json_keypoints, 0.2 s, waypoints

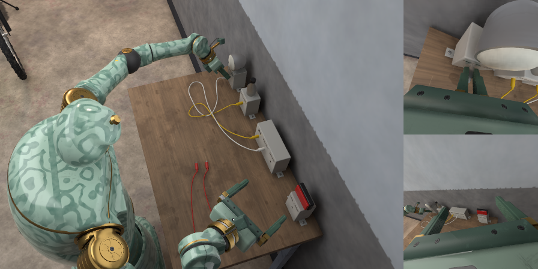R 477 -259 434, 88 41 -25, 41 -91 -4, 110. L 673 465 59, 56 -28 -78, -1 -94 33, 11. Base. Camera 241 -531 1226, 17 52 -84, 95 -30 0
{"right": {"points": [372.2, -308.5, 464.4, 450.4, -200.1, 436.7, 504.2, -318.3, 431.4]}, "left": {"points": [605.7, 498.5, 152.4, 673.1, 450.9, 63.9, 673.4, 479.9, 53.8]}, "base": [0.0, 0.0, 0.000]}

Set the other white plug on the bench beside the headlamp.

{"right": {"points": [374.2, -308.2, 463.6, 452.4, -199.8, 435.8, 506.2, -318.0, 430.3]}, "left": {"points": [605.1, 496.3, 151.7, 674.0, 454.8, 62.1, 674.1, 473.7, 55.7]}, "base": [0.3, 0.1, -0.001]}
